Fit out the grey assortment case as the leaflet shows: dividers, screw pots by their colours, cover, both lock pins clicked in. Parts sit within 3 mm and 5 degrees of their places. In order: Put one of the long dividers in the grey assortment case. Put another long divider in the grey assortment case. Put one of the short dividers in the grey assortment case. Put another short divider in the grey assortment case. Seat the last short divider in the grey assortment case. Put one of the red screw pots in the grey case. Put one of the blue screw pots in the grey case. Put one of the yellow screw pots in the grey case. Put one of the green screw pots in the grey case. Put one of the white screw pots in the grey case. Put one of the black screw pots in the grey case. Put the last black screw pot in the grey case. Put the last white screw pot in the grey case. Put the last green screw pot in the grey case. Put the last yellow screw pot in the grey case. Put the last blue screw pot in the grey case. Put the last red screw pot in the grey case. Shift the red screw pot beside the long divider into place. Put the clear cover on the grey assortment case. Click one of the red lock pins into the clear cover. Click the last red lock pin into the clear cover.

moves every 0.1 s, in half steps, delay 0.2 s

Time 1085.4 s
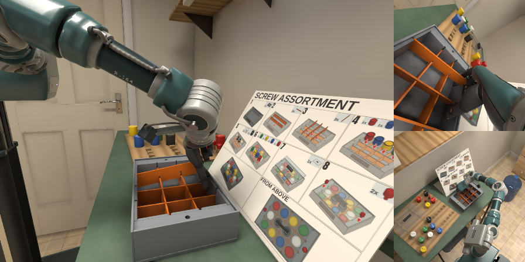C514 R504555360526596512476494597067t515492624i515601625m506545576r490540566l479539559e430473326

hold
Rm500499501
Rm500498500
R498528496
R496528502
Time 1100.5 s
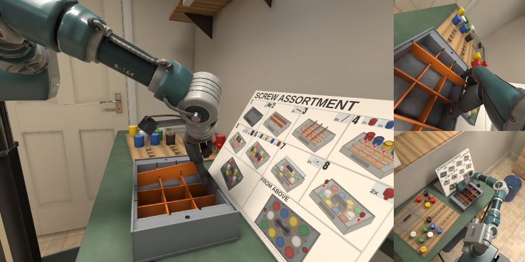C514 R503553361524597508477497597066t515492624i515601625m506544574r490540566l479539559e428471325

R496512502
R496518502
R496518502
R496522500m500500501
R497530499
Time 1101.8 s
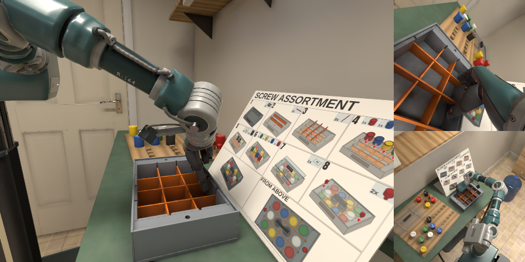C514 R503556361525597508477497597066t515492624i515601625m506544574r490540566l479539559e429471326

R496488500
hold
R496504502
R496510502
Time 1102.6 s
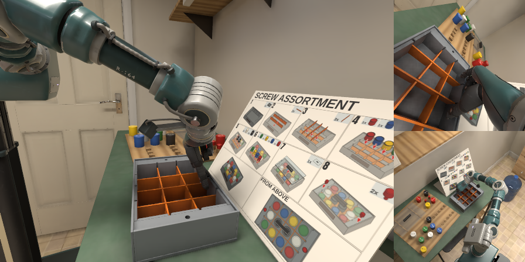C514 R503556361524597508477498597066t515492624i515601625m506544574r490540566l479539559e430472327

R496512502
hold
R496488500
R496480500
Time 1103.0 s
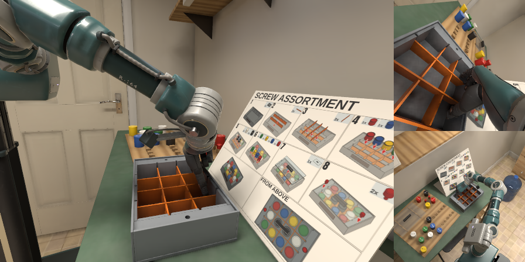C514 R503560361524597508476498597066t515492624i515601625m506544574r490540566l479539559e431472327

R496474500
R496476502
R496478502
R496482502
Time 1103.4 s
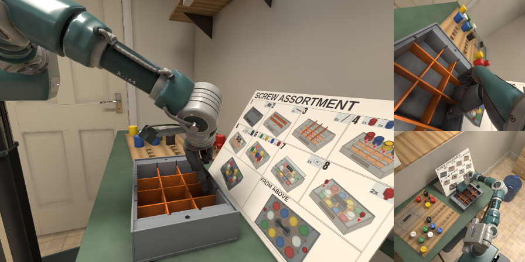C514 R503556361525597508476498597066t515492624i515601625m506544574r490540566l479539559e429471326

R496488500
hold
hold
R496496502
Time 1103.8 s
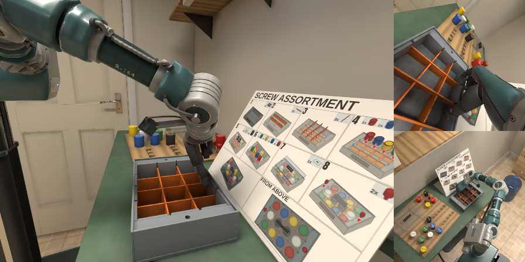C514 R503553361524597508476497597066t515492624i515601625m506544574r490540566l479539559e428471325

hold
hold
hold
R496472502t500506500i500493500
R496448502t500512500i500487500
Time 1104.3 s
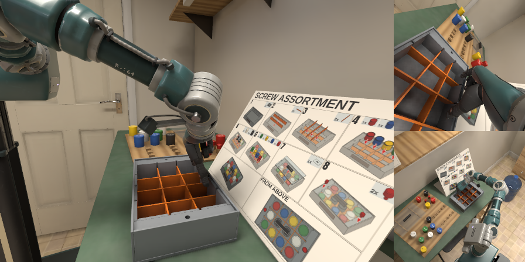C514 R503553361524597508476497597066t515492624i515601625m506544574r490540566l479539559e428471325

R496434500t500512500i500487500
R496442500t500511500i500488500
R496464500t500505500i500494500
R496486502t500506500i500495500
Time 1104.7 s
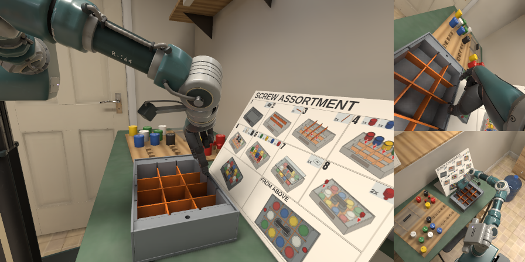C514 R503543361525597509476497597048t515503624i515588625m506544574r490540566l479539559e425469323

Rt500504500
Rt500504500
R496494502t500504500i500494500
R496474500t500499500i500499500
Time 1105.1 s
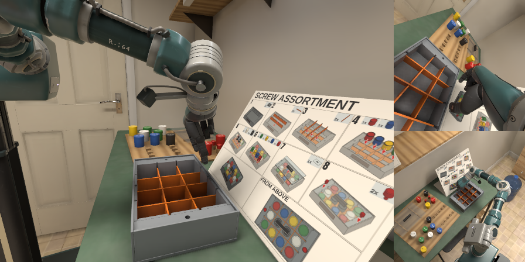C514 R503541361524597509476497597038t515510624i515582625m506544574r490540566l479539559e425469323

R496448500t500501500i500501500
R496420502
R496410502497500499500t500501500
R496434502
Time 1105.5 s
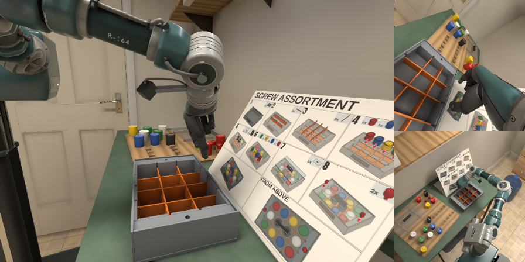C514 R503534361524597509476497597036t515511624i515581625m506544574r490540566l479539559e423468321

R496470502
hold
hold
hold
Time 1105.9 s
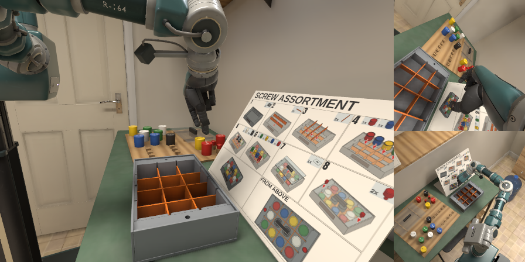C514 R503523361525597508476498597036t515512624i515581625m506544574r490540566l479539559e422466321

hold
R496498500
R495498498500502500500e504494503
R495496496e499490503
R495494494
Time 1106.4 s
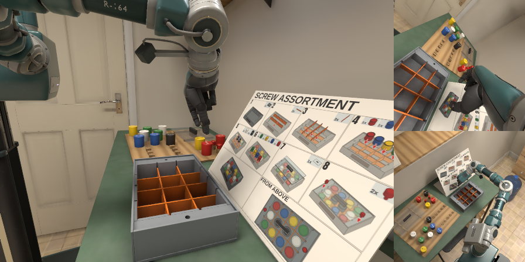C514 R503523361524597508477498597036t515512624i515581625m506544574r490540566l479539559e422465321

R494494488500502500500
R492496484499504498500
R493494481499504498500e490500494
R492494479499504498500e491494496
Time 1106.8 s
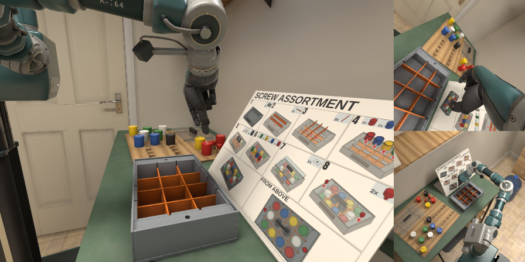C514 R503522358525597507478498598036t515512624i515581625m506544574r490540566l479539559e420466320

R491492478500506500500e488494495
R487494475500506500500e487502491
R486496473500506500500e486508489
R486498473500506500500e486510489
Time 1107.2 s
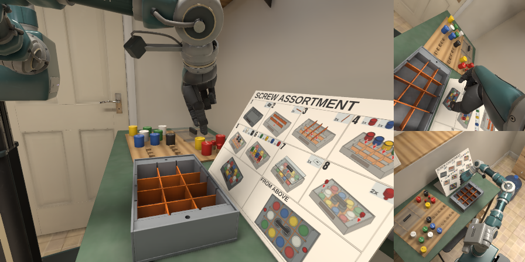C514 R502521353526596507482498598036t515512624i515581625m506544574r490540566l479539559e417465318

R486498473500506500500e484506490
R485500474500506500500e486510489
R484502477500506500500e486512489
R485506479503506501500e488516490
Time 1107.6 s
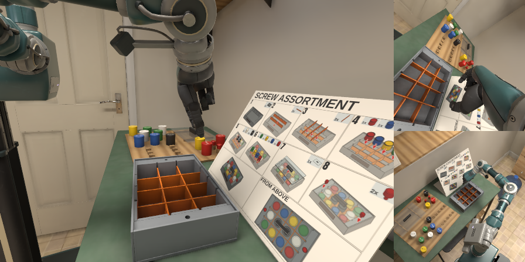C514 R500521348526596506486498599036t515512624i515581625m506544574r490540566l479539559e414467316

R485506483503506501500e488520490
R486510487503504501500e491526491
R487510491503502501500e492524493
R488512495503502501500e497524495
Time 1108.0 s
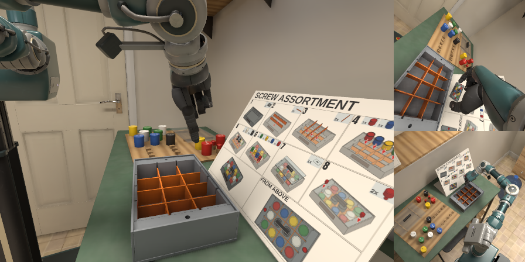C514 R498523344526596507490495599036t515512624i515581625m506544574r490540566l479539559e411470314

R489512501504502503500e500532496
R492512506e503534496
R494512510503500501500e505530497
R496512513503498501500
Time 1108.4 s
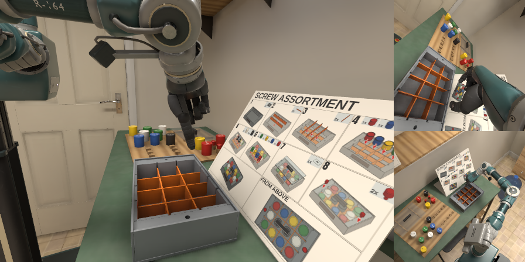C514 R497526344524597509491493599036t515512624i515581625m506544574r490540566l479539559e410475313

R499508516503496501500
R500506518501496502500
R502504521501496502500
R503502523500496500500
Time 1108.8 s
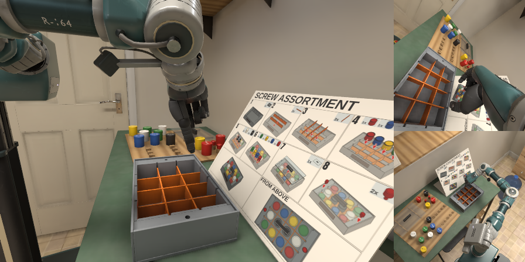C514 R497528347523597511488491599036t515512624i515581625m506544574r490540566l479539559e411479313

R504500525500496500500e515520508
R504496525500494500500
R506496524499494498500e518518509
R506494524497494499500e518514509
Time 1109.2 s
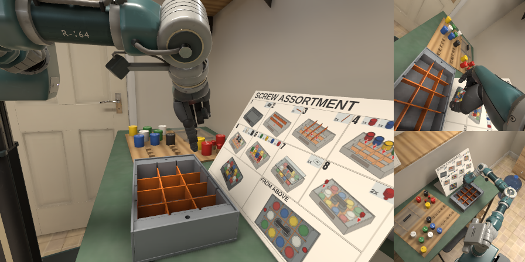C514 R499528352522597512485491598036t515512624i515581625m506544574r490540566l479539559e414482315

R505490522497496499500
R506488521497496499500e518508509
R506490520496496497500
R505488515496494497500
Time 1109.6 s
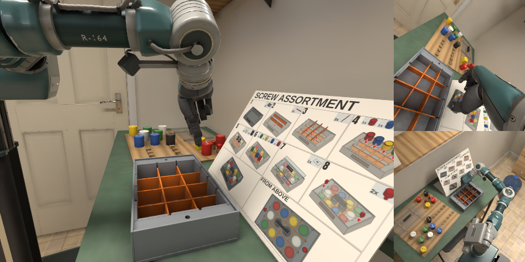C514 R500527356522597511482493598036t515512624i515581625m506544574r490540566l479539559e417484317

R503490514e514500506
R504488512497496499500
R504486512496498497500
R501490511e508494503
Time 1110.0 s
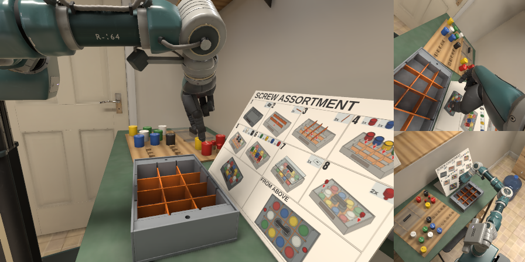C514 R502525359523597510478495597036t515512624i515581625m506544574r490540566l479539559e420484318

R499492507499498498500
R500492504499498498500
hold
R497496504
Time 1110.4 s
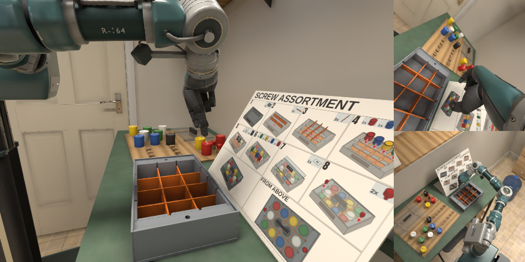C514 R503523360524597509477497597036t515512624i515581625m506544574r490540566l479539559e421483319

hold
hold
hold
hold
hold
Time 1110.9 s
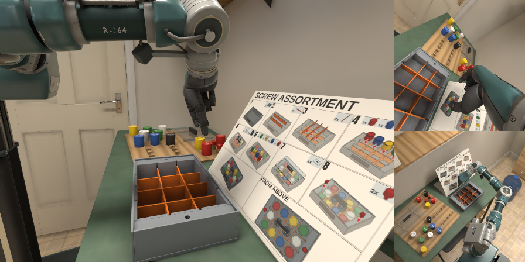C514 R503523361524597509477497597036t515512624i515581625m506544574r490540566l479539559e421483319

R498498501
hold
R498496501
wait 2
R504498529499500498500t500501500i500499500
R510500560500500496500t500504500i500496500
R519500589499500494500t500501500i500499500
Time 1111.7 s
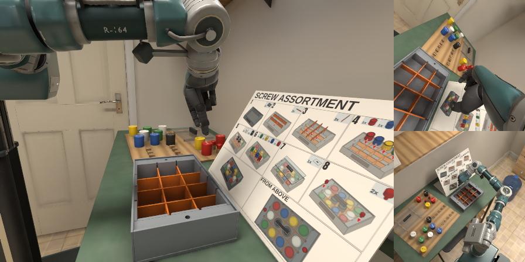C514 R503523361524597509477497597036t515512624i515581625m506544574r490540566l479539559e421483319

R521500604499500494500
R523498612501500493500
R523498612501500493500
R525498611501500493500
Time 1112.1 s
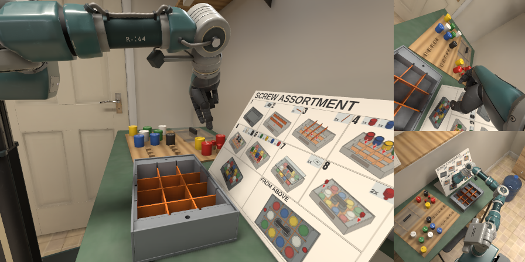C514 R508523379528596508477498597033t515514624i515580625m506544574r490540566l479539559e429487326

R526498613501500493500e547510552
R524500613501500493500
R523498612501500493500
R523498612501500493500
